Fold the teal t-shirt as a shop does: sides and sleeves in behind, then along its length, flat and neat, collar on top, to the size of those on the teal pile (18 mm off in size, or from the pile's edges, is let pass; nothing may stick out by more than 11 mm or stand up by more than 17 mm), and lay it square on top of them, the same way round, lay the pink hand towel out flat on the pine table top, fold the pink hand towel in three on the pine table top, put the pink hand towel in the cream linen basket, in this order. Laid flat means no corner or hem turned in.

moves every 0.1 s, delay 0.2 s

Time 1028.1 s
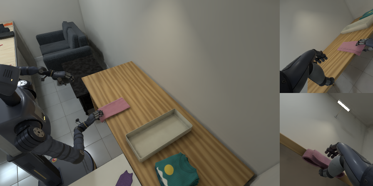C544 R413771464574538556530407523054t515510625i521583626m504576625r488577622l473577609e398749360 L342716513542591506410542487068t515494624i521412625m504412625r488412622l473413610e228666482

Rt500505500i500495500m500495500r500495500l500496500
R500499499t500505500i500494500m500495500r500495500l500496500
R500498499t500506500i500494500m500495500r500495500l500495500
Rt500506500i500493500m500495500r500495500l500495500
R500499500t500506500i500493500m500495500r500495500l500495500
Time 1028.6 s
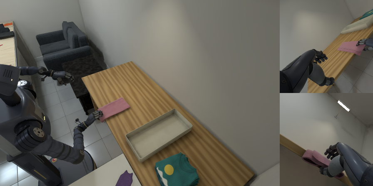C544 R413771464574538556530407523040t515517625i521575626m504568625r488569622l472571609e398749360 L342716513542591506410542487068t515494624i521412625m504412625r488412622l473413610e228666482

Rt500506500i500493500m500495500r500495500l500494500
Rt500506500i500493500m500495500r500495500l500494500
Rt500507500i500493500m500494500r500495500l500494500
Rt500507500i500493500m500494500r500495500l500494500
Rt500507499i500493499m500494499r500495500l500494500
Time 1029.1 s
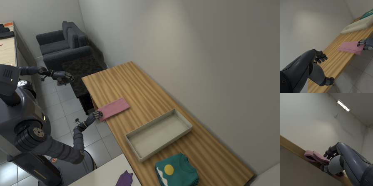C544 R413770464574538556530407523023t515525625i521565626m504561626r488561622l472562610e398749359 L342716513542591506410542487068t515494624i521412625m504412625r488412622l473413610e228666482

Rt500507499i500492499m500493499r500494500l501494500
Rt500508499i500492499m500493499r500494500l501494500
R500500499m500493499r500494499l500494500
Rt500503499i500492498m500498498r500493499
Rt501513496i500492497m501494497r500494499
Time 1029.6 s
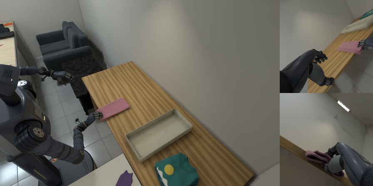C544 R413770464574537557529407523011t515530625i521557626m504556627r487554623l472553610e398749360 L342716513542591506410542487068t515494624i521412625m504412625r488412622l473413610e228666482

Rt502529490i499485494m501490495
R500502500t505541481i498478490m501487494r502493497
Rt505543479i498477489m501487494r502492496
hold
R501502500i498477489m502487494
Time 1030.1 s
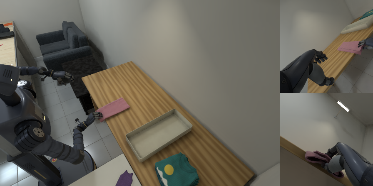C544 R413769464574537557529407523007t515532625i521554626m503553626r487551623l472549610e398749359 L342716513542591506410542487068t515494624i521412625m504412625r488412622l473413610e228666482

Rt506542478
Ri498476489m500486493
Rm498487493
Rr501495498
Rt504543478
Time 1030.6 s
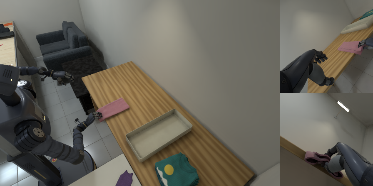C544 R412769464574537557529407523005t516532625i522553626m508552626r487549622l472549610e398749359 L342716513542591506410542487068t515494624i521412625m504412625r488412622l473413610e228666482

hold
R502499500
R502495500
R502490500r501495498
R502484501
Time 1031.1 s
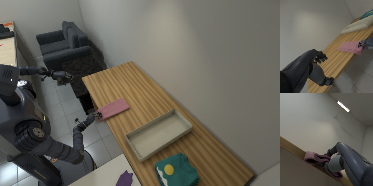C544 R412769464574537556529407523005t516532625i522553626m509552626r487548622l472549610e398749359 L342716513542591506410542487068t515494624i521412625m504412625r488412622l473413610e228666482

R503480502499500501500
R503479502498500503500e510495498
R505479503497500505500
R507480505497500505500
R509480506497500505500
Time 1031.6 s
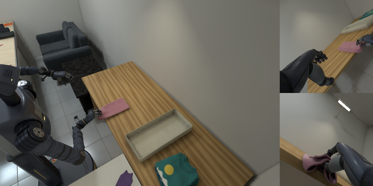C544 R413761464573540556532409525005t516532625i522552626m509552626r488545621l472549610e401748358 L342716513542591506410542487068t515494624i521412625m504412625r488412622l473413610e228666482

R509480507496500505500r501498499
R509480507496500504500
R509480506497500504500
R509481506497500504500
R510482506497500504500e510493507
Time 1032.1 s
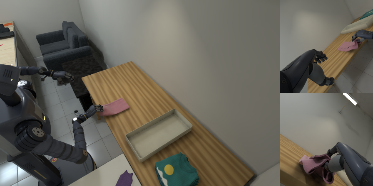C544 R418750468568551552540414531005t516532625i522552626m509552626r488544620l472549610e405745359 L342716513542591506410542487068t515494624i521412625m504412625r488412622l473413610e228666482

R511481507497500504500
R510482507497500505500
R510483507497500504500
R509485506497500503500
R507488504498500503500
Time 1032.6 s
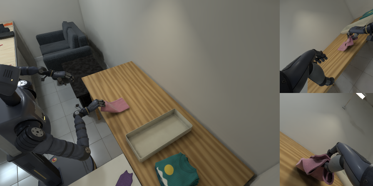C544 R423740471564560549547420536005t516532625i522551626m509551625r488544620l472549610e409742363 L342716513542591506410542487068t515494624i521412625m504412625r488412622l473413610e228666482

R506492503499500502500
R503496502499500501500
hold
hold
hold
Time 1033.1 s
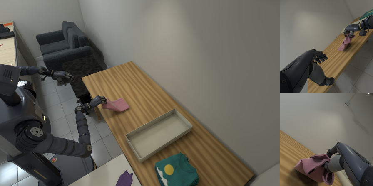C544 R427735474561564547551423539005t516532625i522551626m509551625r488544620l472549610e412740366 L342716513542591506410542487068t515494624i521412625m504412625r488412622l473413610e228666482

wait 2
R503496502
R507491504499500501500
R511487507499500502500e509491508
R513483509499500502500
R516480510498500502500
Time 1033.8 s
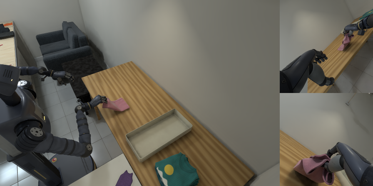C544 R429732475560565546551424540005t516532625i522551626m509551625r488544620l472549610e414738368 L342716513542591506410542487068t515494624i521412625m504412625r488412622l473413610e228666482

R517478510498500502500
R518476510499500502500
R518476510499500502500e512484512
R518476510498500502500e512482512
R518476509498500502500e510483512
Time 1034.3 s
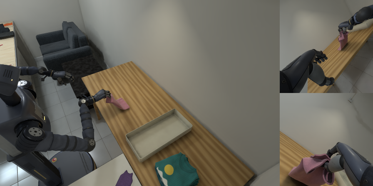C544 R437722480558568545554427542005t516532625i522551626m509551625r488544620l472549610e417733374 L342716513542591506410542487068t515494624i521412625m504412625r488412622l473413610e228666482

R518477509499500502500e509483512
R519476509499501502500
R519475508498501502500
R517475506498501502500
R515475504499501502500
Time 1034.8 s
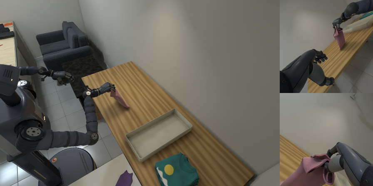C544 R447709486556572542557430543005t516532625i522551626m509551625r488544620l472549610e423723381 L342716513542591506410542487068t515494624i521412625m504412625r488412622l473413610e228666482

R513474503499501502500
R513474500499501502500
R514474497e509482503
R514474494499501501500e510482501
R514473491e509483500
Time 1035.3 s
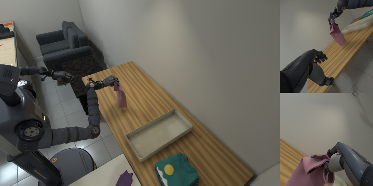C544 R455695488553575539560434544005t516532625i521551626m508551625r488544620l472549610e426713387 L342716513542591506410542487068t515494624i521412625m504412625r488412622l473413610e228666482

R512475489499501501500e508485499
R510477489500502501500e507487498
R507483491
R505487494
R503494497499500500500
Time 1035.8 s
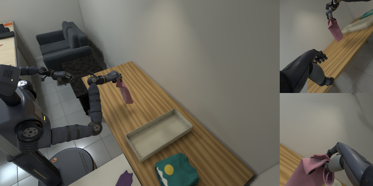C544 R462682483553576537562435544005t516532625i521551626m508551625r488544620l472549610e431705387 L342716513542591506410542487068t515494624i521412625m504412625r488412622l473413610e228667482

hold
hold
hold
B502500500
B511500500
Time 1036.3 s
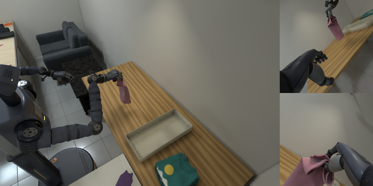C544 R464679482553577536563436544005t516532625i521551626m508551625r488544620l472549610e432703386 L342716513542591506410542487068t515494624i521412625m504412625r488412622l473413610e228666482

B524500500
R504502502 B538500500
B548500500
B555500500
B558500500
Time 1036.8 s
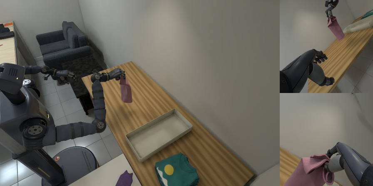C544 R471678486553576537562435544005t516532625i521551626m508551625r488544620l472549610e440703392 L350716518542591506410543487068t515494624i521412625m504412625r488412622l473413610e236666487

B557500500
B552500500
B544500500
B533500500
B520500500
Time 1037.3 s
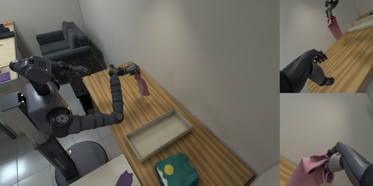C544 R498679504553577536563436544005t516532625i521551626m508551625r488544620l472549610e466703408 L377717535542591506410542487068t515494624i521412625m504412625r488412622l473413610e262666504

hold
hold
hold
hold
hold
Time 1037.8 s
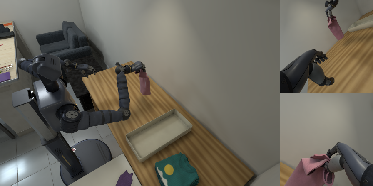C544 R506678509553577536563436544005t516532625i521551626m508551625r488544620l472549610e474703414 L385716540542591506410542487068t515494624i521412625m504412625r488412622l473413610e270666509

hold
hold
hold
hold
hold
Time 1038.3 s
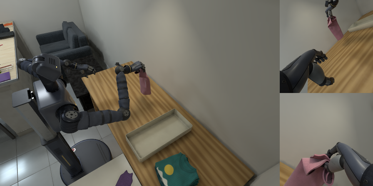C544 R506679509553577536563436544005t516532625i521551626m508551625r488544620l472549610e474703414 L384716540542591506410542487068t515494624i521412625m504412625r488412622l473413610e270666509

hold
hold
hold
hold
hold
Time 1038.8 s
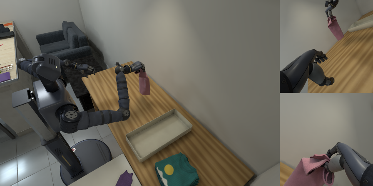C544 R506679509553577536563436544005t516532625i521551626m508551625r488544620l472549610e474703414 L384716540542591506410542487068t515494624i521412625m504412625r488412622l473413610e270666509

hold
hold
hold
hold
hold
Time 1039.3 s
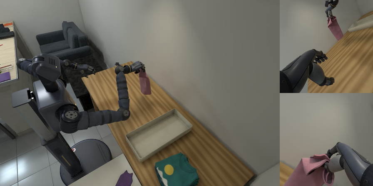C544 R506678509553577536563436544005t516532625i521551626m509551625r488544620l472549610e474703414 L384716540542591506410542487068t515494624i521412625m504412625r488412622l473413610e270666509

hold
hold
hold
hold
hold
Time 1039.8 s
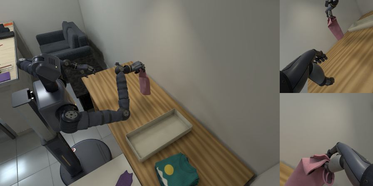C544 R506678509553577536563436544005t516532625i521551626m509551625r488544620l472549610e474703414 L384716540542591506410542487068t515494624i521412625m504412625r488412622l473413610e270666509

hold
hold
hold
hold
hold
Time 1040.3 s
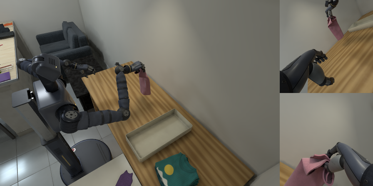C544 R506678509553577536563436544005t516532625i521551626m509551625r488544620l472549610e474703414 L384716540542591506410542487068t515494624i521412625m504412625r488412622l473413610e270666509

hold
hold
hold
hold
R503499496
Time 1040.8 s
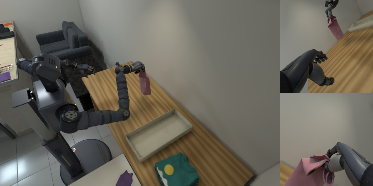C544 R506678509553577536563436544005t516532625i521551626m509551625r488544620l472549610e474703414 L384716540542591506410542487068t515494624i521412625m504412625r488412622l473413610e270666509

R506499492
R510499488
R512499485500501500500
R515498481
R516498480
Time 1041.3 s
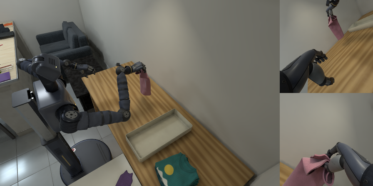C544 R509678506553577536563436544005t516532625i521551626m509551625r488544620l472549610e475703411 L384716540542591506410542487068t515494624i521412625m504412625r488412622l473413610e270666509

R517499480
R517499480500501500500
R517499479e506499481
R517499480e506498481
R517498480500501501500e505499482
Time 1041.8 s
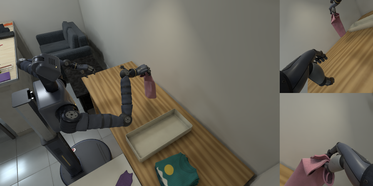C544 R518678495554576536563435543005t516532625i521551626m509551625r488544620l472549610e478704402 L384716540542591506410542487068t515494624i521412625m504412625r488412622l473413610e270667509

R517499480
R517499480500501500500
R517499480
R517500480500501500500
R518500480
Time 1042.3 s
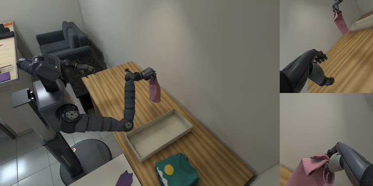C544 R527677484554577535564436542005t516532625i521551626m509551625r488544620l472549610e481704392 L384716540542591506410542487068t515494624i521412625m504412625r488412622l473413610e270666509

R518499480t505544478
R517499480500501500500
R517500480
R517500480500501500500
R518500480e502496483
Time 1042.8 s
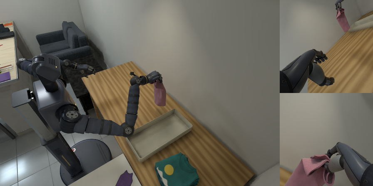C544 R537677473555576535565435541005t516531625i521551626m509551625r488544620l472549610e482704383 L384716540542591506410542487068t515494624i521412625m504412625r488412622l473413610e270666509

R519500480500501500500
R519500479
R518500480500501500500
R519500480
R519500480500501500500
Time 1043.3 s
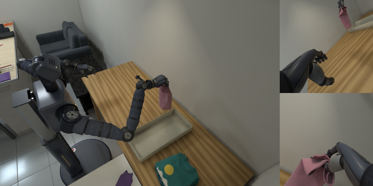C544 R548677462555576534565435540005t516531625i521551626m509551625r488544620l472549610e483703374 L384716540542591506410542487068t515494624i521412625m504412625r488412622l473413610e270667509

R518501480500502500500
R518501480
R518501480500501500500
R517501482
R517501482500501500500
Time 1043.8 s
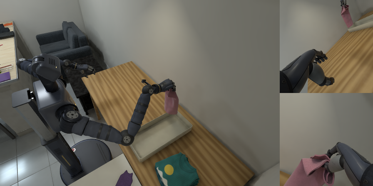C544 R558678451556576533566435538005t516532625i521551626m509551625r488544620l472549610e482702368 L384716540542591506410542487068t515494624i521412625m504412625r488412622l473413610e270667509

R517501483500502500500
R516504483
R516508483500501500500
R516514484
R514519486500501500500
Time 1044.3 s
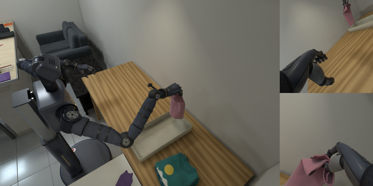C544 R568679441556576531567435537005t516532625i521551626m509551625r488544620l472549610e482701363 L384716540542591506410542487068t515494624i521412625m504412625r488412622l473413610e270667509

R509522492e496505492
R504523497
R501522500
R500520501
R500517501
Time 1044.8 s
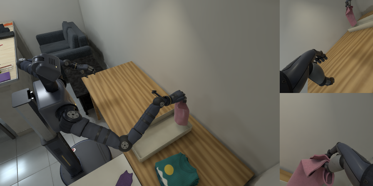C544 R574691435557576531567435536005t515532625i521551626m509551625r488544620l472549610e480704359 L384716540542591506410542487068t515494624i521412625m504412625r488412622l473413610e270666509

R500513500
R500506500
R499502500
hold
hold
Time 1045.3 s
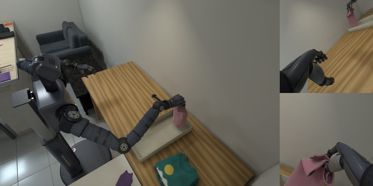C544 R574698436557576531567435536005t515532625i521551626m509551625r488544620l472549610e479707359 L384716540542591506410542487068t515494624i521412625m504412625r488412622l473413610e270666509

hold
hold
hold
hold
hold
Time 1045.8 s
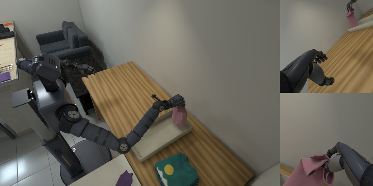C544 R574698436557576531567435536005t515532625i521551626m509551625r488544620l472549610e479707359 L384716540542591506410542487068t515494624i521412625m504412625r488412622l473413610e270666509

hold
hold
hold
hold
hold
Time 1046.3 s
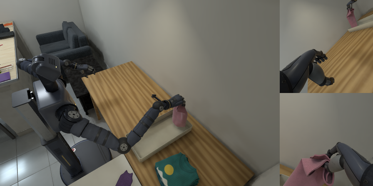C544 R574698436557576531567435536005t515532625i521551626m509551625r488544620l472549610e479707359 L384716540542591506410542487068t515494624i521412625m504412625r488412622l473413610e270666509

hold
hold
hold
hold
hold
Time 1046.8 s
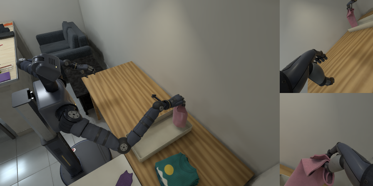C544 R574698436557576531567435536005t515532625i521551626m509551625r488544620l472549610e479707359 L384716540542591506410542487068t515494624i521412625m504412625r488412622l473413610e270666509

hold
hold
hold
hold
hold
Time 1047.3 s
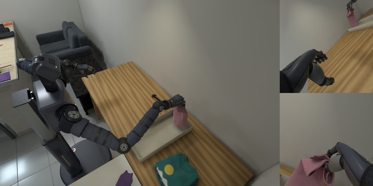C544 R574698436557576531567435536005t515532625i521551626m509551625r488544620l472549610e479707359 L384716540542591506410542487068t515494624i521412625m504412625r488412622l473413610e270666509

hold
hold
hold
hold
hold
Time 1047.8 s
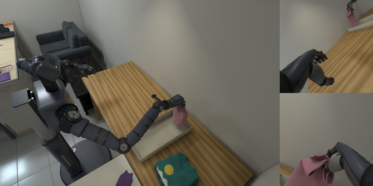C544 R574698436557576531567435536005t515532625i521551626m509551625r488544620l472549610e479707359 L384716540542591506410542487068t515494624i521412625m504412625r488412622l473413610e270666509

R500503500
R500506500
R499509499
R497512498
R496513498
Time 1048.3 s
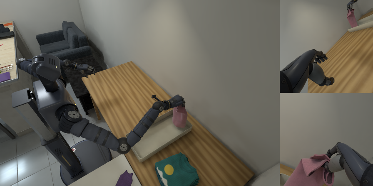C544 R574699436557576531567435536005t515532625i521551626m509551625r488544620l472549610e478708359 L384716540542591506410542487068t515494624i521412625m504412625r488412622l473413610e270666509

R496513497
R494513495499500501500
R491511494
R489510493500499501500
R489511493
